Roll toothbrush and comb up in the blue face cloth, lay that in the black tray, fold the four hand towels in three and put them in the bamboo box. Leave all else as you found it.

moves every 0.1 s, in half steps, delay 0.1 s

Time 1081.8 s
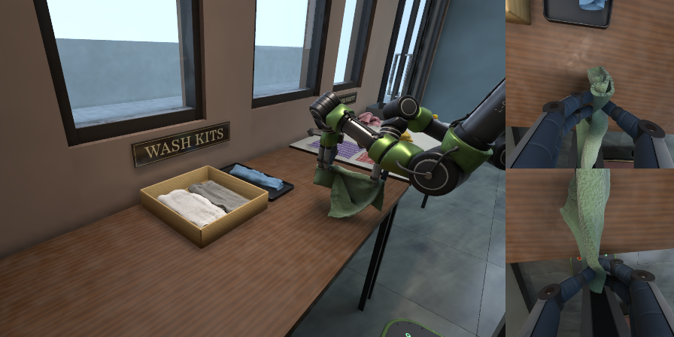C524 R602594449502600505564495577000t500500643i512517646m488516646e695563453 L569594477501600505564495577007t500523644i512500646m488499645e609557395

R512526512 L514522508
R510526518 L512522514
R511526521 L512520519
R513526522 L511518521
R511524521 L511518521
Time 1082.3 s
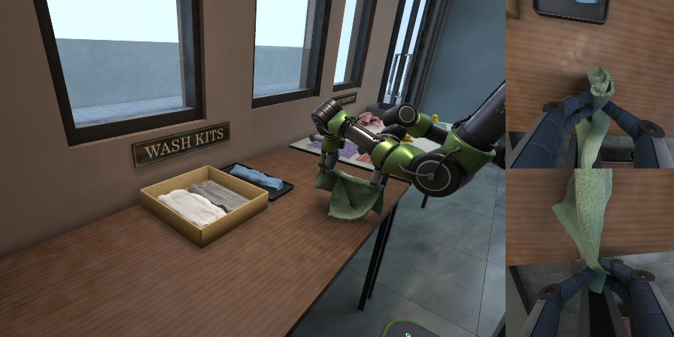C524 R605601453502600504564495577000t500500643i512517646m488516646e699563453 L572599480501600505564495577007t500523644i512500646m488499645e611557394

R509520517 L511516521
R508518514 L509512517
R507514511 L506508513
R505510508 L505506508
hold
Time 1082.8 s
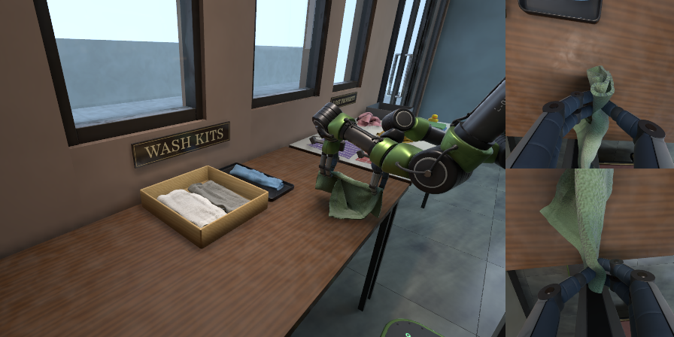C524 R606605456502600504564496577000t500500643i512517646m488516646e700563453 L573602483501600505564495577007t500523644i512500646m488499645e610557396

hold
L501498498
hold
hold
hold
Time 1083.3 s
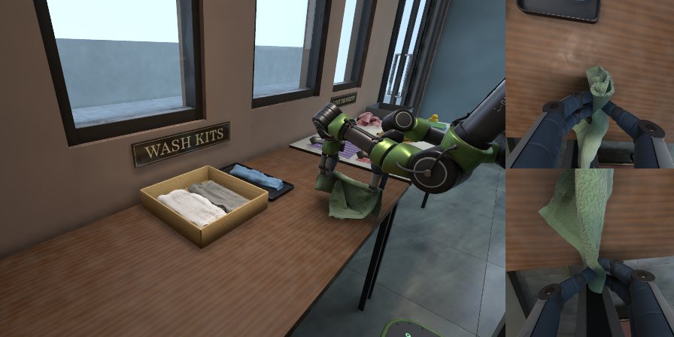C524 R606605456502600505564495577000t500500643i512517646m488516646e700563453 L573602484501600505564495577007t500523644i512500646m488499645e610557396

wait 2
B500501499
B501506493
B503515482
B505525470
R497500493501500498500 B508535458
B510543448
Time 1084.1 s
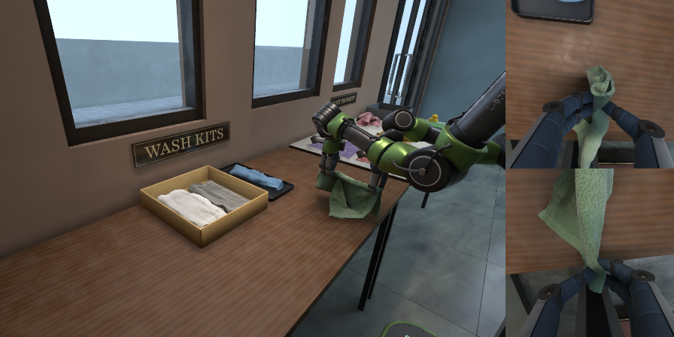C524 R605605457502600504568496573000t500500643i512517646m488516646e699563448 L574602486501600505567496574007t500523644i512500646m488499645e606557396

B512551439
B513556433
B515560427
B516562424
B516563422
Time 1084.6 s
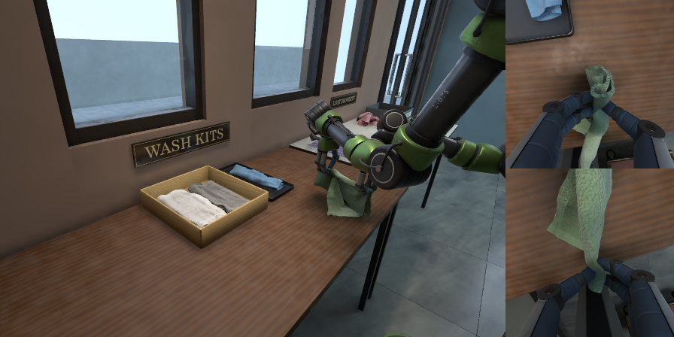C524 R597605456503600504583495556000t500501643i512517646m488516646e686563427 L573602492503600505582495556006t500523644i512500646m488500645e584557398

Rt500521485 B516563423
B515561426
B514557430
B513551437
B511545445
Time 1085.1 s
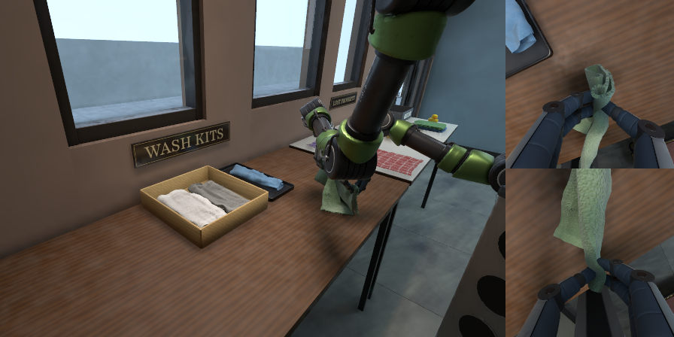C524 R586605460505600503596495528000t500501642i512517646m488516646e661563404 L574602501504600504596495529006t500523644i512500646m488500645e555557409

B508537455
R505498499 B506528466
B504518478
B501509489
hold
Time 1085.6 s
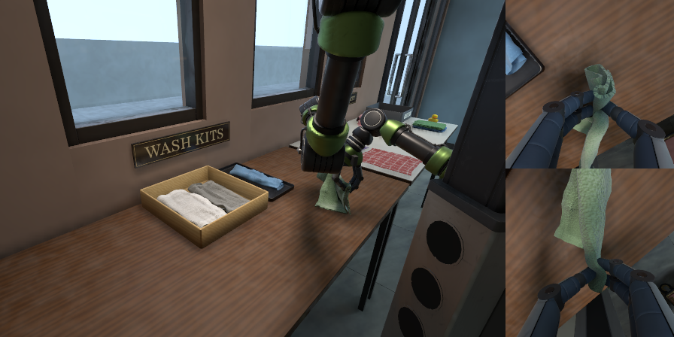C524 R582605463505600502599495515000t500501642i512517646m488516646e651563397 L576603505505600503599495516006t500523644i512500646m488500645e546557415

hold
hold
hold
hold
hold
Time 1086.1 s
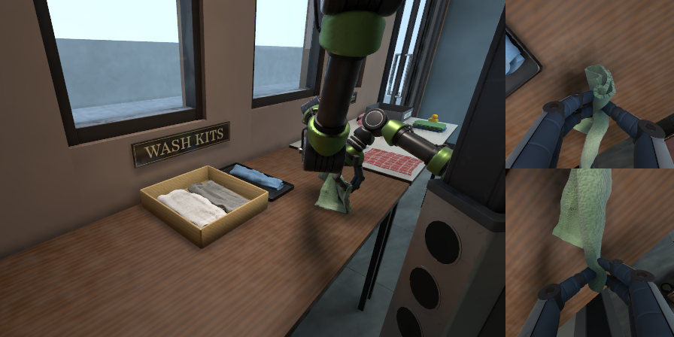C524 R583605462505600502599495515000t500501642i512517646m488516646e651563397 L577602505504600503599495516006t500523644i512500646m488500645e547557414

hold
hold
hold
hold
hold
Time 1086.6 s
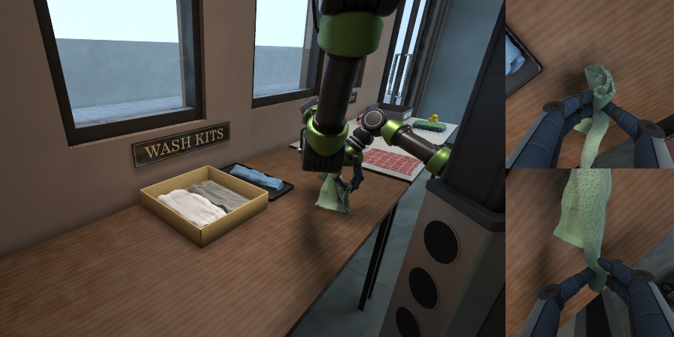C524 R583605462505600502599495515000t500501642i512517646m488516646e651563397 L576602505504600503599495516006t500523644i512500646m488500645e546557415

R498502503 L498502503
R496504507 L496506507
R496506511 L496510511
R495508513501500498500 L495512513501500498500
R493510516 L494514518
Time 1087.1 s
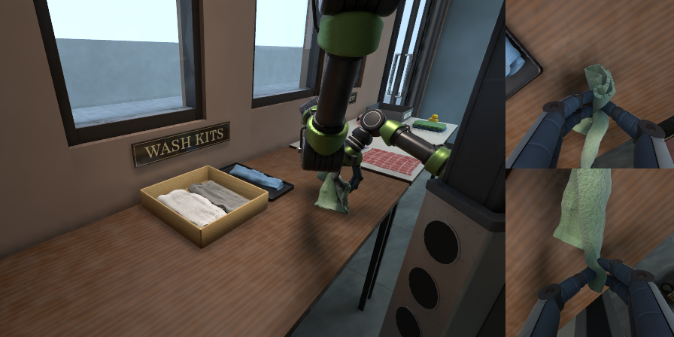C524 R583606463505600502599495515000t500501642i512517646m488516646e650563398 L576604506504600503599495516006t500523644i512500646m488500645e546556416

R491510518 L493516519499500497500
R490512520 L492518521
R490512520501498498500 L489518522
R490512520 L489518522501500498500
R489512519 L489516522
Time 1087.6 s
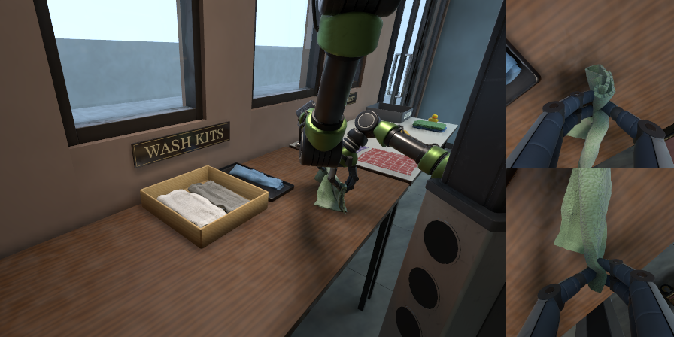C524 R581609468506600502599494515000t500501642i512517646m488516646e648563402 L574608510506600503599494516006t500523644i512500646m488500645e546555420

R487512518501500498500 L487518518500500496500
R485512517500500496500 L485518517500500496500
R485512517501500494500 L483518518501500494500
R485512517 L484516516
R486510515502502497500 L484514516502500497500
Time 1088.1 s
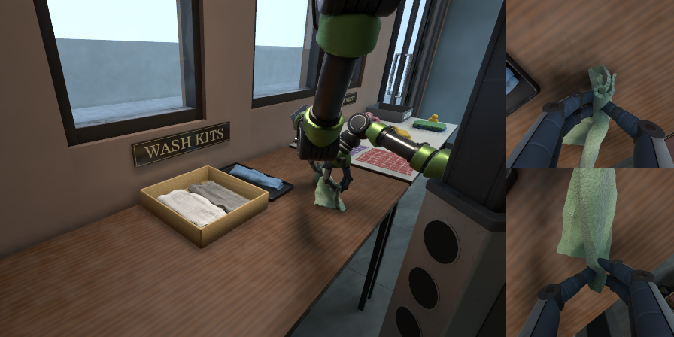C524 R578612473509600503598491516000t500501642i512517646m488516646e643562407 L571612515509600503598490516006t500523644i512500646m488500644e544552425

R487508513502502497500 L486512515502500497500
R489506510 L488510512
R492506509501500498500 L490510508
L495506504501502498500
hold
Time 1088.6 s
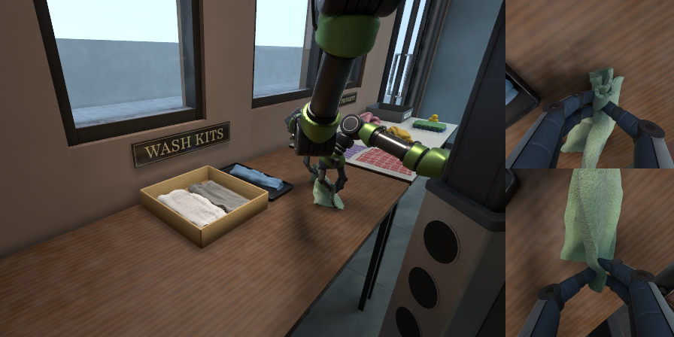C524 R575614476511599504598488515000t500501642i512517646m488516646e641562410 L568615518511599504598489516006t500523644i512500646m488500644e543551427

hold
L501498498500500500500
hold
L500498500
R497502501 L497502501
R495506504499500497500 L495506504
R493510508 L493508508501500498500
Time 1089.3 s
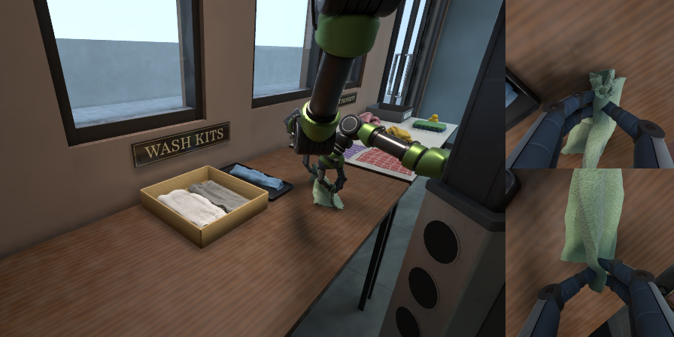C524 R575614476511599504598488515000t500501642i512517646m488516646e641562410 L568616519511599504598488516006t500523644i512500646m488500644e543550428

R494512510 L491510511499500497500
R493514512501500498500 L488514512500500496500
R492516514502500497500 L490514513
R490518513 L489516514502500497500
R490518513500500496500 L487518513
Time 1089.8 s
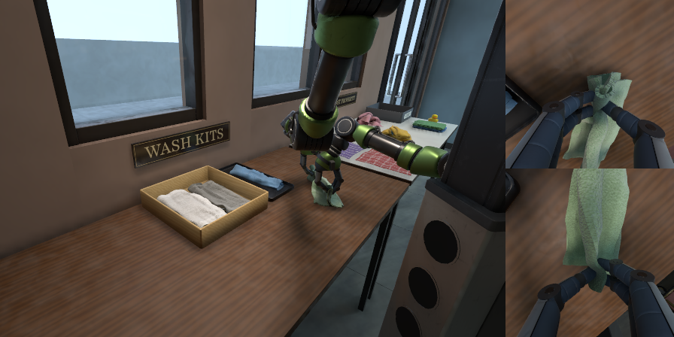C524 R573617479513599504598486515000t500501642i512517646m488516646e638561413 L566618521513599504598486516006t500523644i512500646m488500644e542548431

R490518513 L487518513500502496500
R490518513 L487518513
R491522511501500498500 L487518513
R491522511 L487518511501500498500
R492518509501500498500 L488516509
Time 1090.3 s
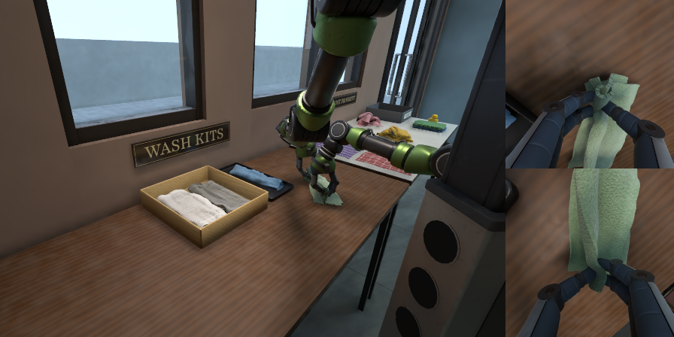C524 R571622483516599504597484516000t500501642i512517646m488516646e634560417 L563623525516599504597484515006t500523644i512500646m488501644e540543438

R493516508 L490514506501500498500
R494514506501500498500 L491512507
R495512504 L492510505
hold
R500504500
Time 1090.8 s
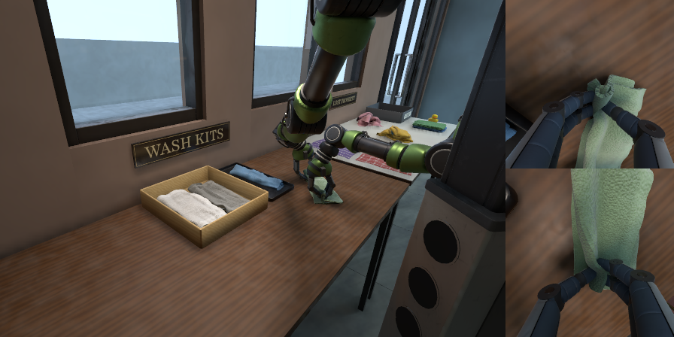C524 R569625485517598505597482515000t500501642i512517646m488516646e633559419 L561626527517598504597483515006t500523644i512500646m488501644e539540442

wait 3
Rt500517488i500481492m500481492
R503500499t500500497i500492497m500492497
R505498499501502498500t500479502i500505500m500505500
R507498500t500473503i500510501m500510501
R507498500t500472504i500512502m500513502 L499500497
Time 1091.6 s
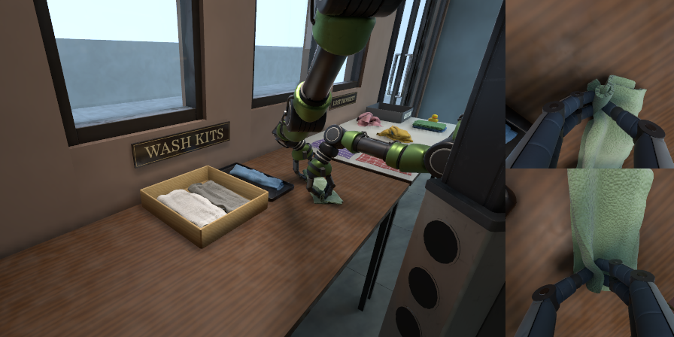C524 R570626485518598505597482515008t500491643i512517645m488516645e632559419 L561626527517598504597483515006t500523644i512500646m488501644e539539443

R506496501501502498500t500484502i500511501m500509501 L500500496
R508496502501504498500t500495500i500504500m500503500 L500498496500500500500
R508496502t500501500
R508496502501502498500i500498500m500499500
R506496501501502498500t500506499i500494499m500495499 L501498494
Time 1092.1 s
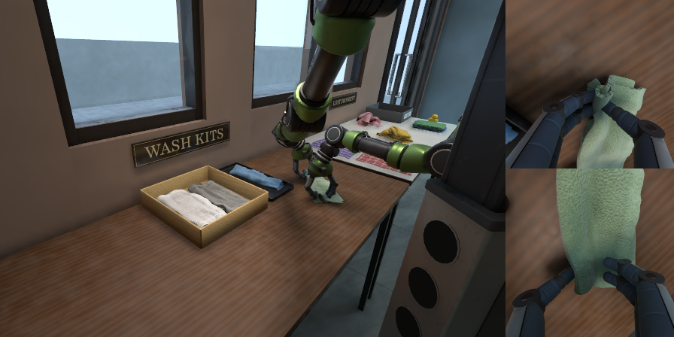C524 R571625485519598505597481513038t500472645i512528646m488526646e633559419 L560626527517598504597482515006t500523644i512500646m488501644e539539443

R506496501t500512497i500490498m500491498
R504496500501502498500t500499500i500500501m500501500
Rt500496501i500503501
hold
hold
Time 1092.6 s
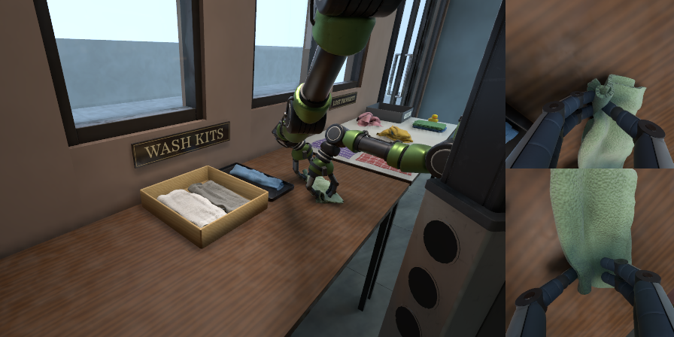C524 R572625486520598505597479512033t500474645i512524647m488525646e633559419 L560626527517598504597483516006t500523644i512500646m488501644e539540442

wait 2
R501500498t500503499i500498499m500499500
R503500499t500512496i500490497m500492498
R504500500t500502500i500498500m500499500
R505500499t500511497i500491498m500491498
R505500499t500496502i500502501m500501501
R505500499t500505499i500495499m500495499
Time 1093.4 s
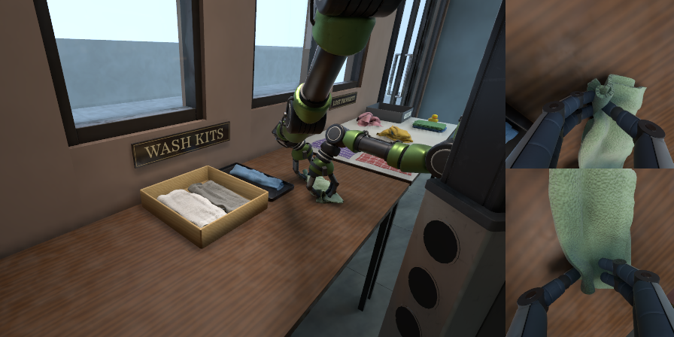C524 R572625486520598505597479512021t500481643i512519645m488521645e633559419 L560626527517598504597483516006t500523644i512500646m488501644e539540442

R505502499t500494502i500504501m500503501
Rm500502501
R501504498i500504501
R501504498t500497501
R501504498t500498501
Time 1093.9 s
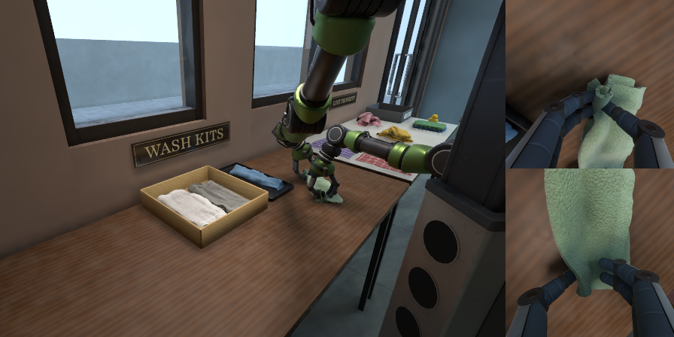C524 R573626486520598505597479512027t500477645i512521646m488522646e634559418 L560626527517598504597483516006t500523644i512500646m488501644e539540442

R501504498t500499500
R501504498t500501500
R501506498t500501500
R501506498
R501506498
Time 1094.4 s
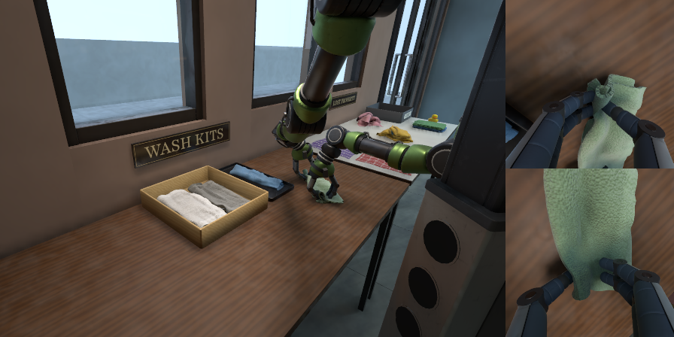C524 R573627486520598505597480512028t500477645i512522646m488522646e634559419 L560626527517598504597483516006t500523644i512500646m488501644e539540442

R501498498 L501498498
hold
R503500499
Rt500499500
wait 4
R503504499499500502500
R503504499498500503500t500499501m500501501
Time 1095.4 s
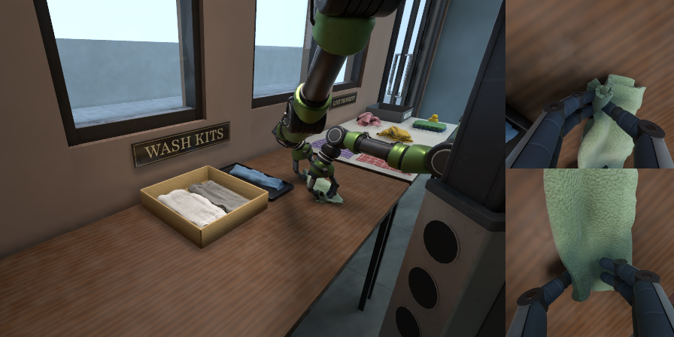C524 R573627486520598505597480512029t500476645i512522646m488522646e634559419 L560626527517598504597483516006t500523644i512500646m488501644e539540442

R503504499500500504500
R504504498i500500501
hold
hold
R503506499
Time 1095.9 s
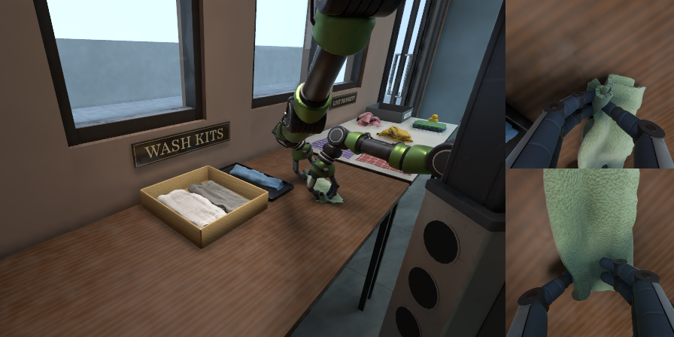C524 R573627486518598505598482512028t500477646i512522647m488523647e634559418 L560626527517598504597483515006t500523644i512500646m488501644e539540442

hold
Ri500501500
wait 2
Rt500505500i500494500m500494500
R503504499
R503504499500500496500t500505500
Rt500505500i500494499m500493499
R501504498500500493500t500505500i500493499m500493499
